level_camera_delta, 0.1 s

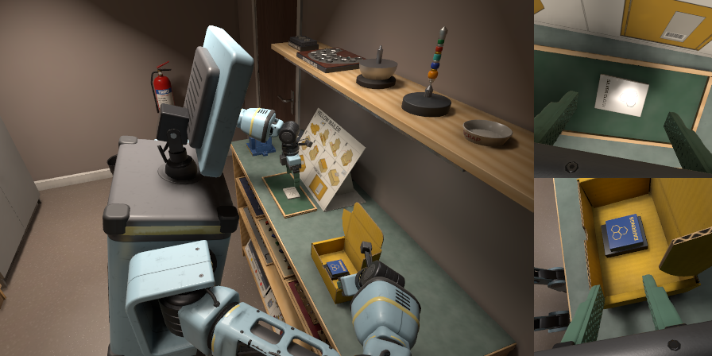R 210 772 616, -15 78 61, 97 0 24, 44. L 84 756 1144, 8 100 2, 24 0 -97, 97. Base. Camera 848, -2 55 83, 100 3 0

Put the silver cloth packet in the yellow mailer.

R500509499499500501501 L499528499500500500500 B500500500
